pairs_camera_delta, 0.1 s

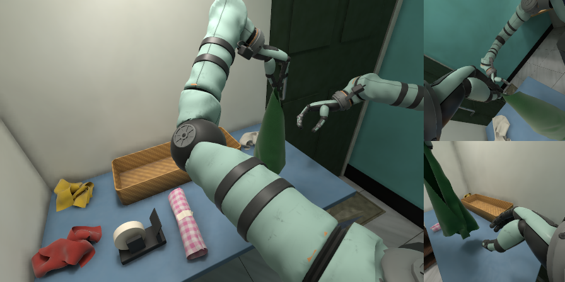R 308 -45 713, -47 88 -9, -73 -33 60, 30, tips 13 18 104, 18 60 105, 3 61 105. L 166 -138 564, 21 79 57, -94 32 -9, 0, tips 12 -35 105, 19 -40 105, 5 -38 105. Base. Camera 1370, -8 -83 -56

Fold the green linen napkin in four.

R: position x=-14 y=+5 z=+0 rotation rx=-1.6 ry=-5.1 rz=-2.1 grip=-1 thumb thumb_x=+0 thumb_y=+0 thumb_z=+0 index index_x=+0 index_y=+0 index_z=+0 middle middle_x=+0 middle_y=-1 middle_z=+0 | L: position x=+0 y=+0 z=+0 thumb thumb_x=+3 thumb_y=-22 thumb_z=-10 index index_x=-3 index_y=+13 index_z=-6 middle middle_x=-1 middle_y=+7 middle_z=-4 | base forward=+0 left=+0 turn_left=+0.0
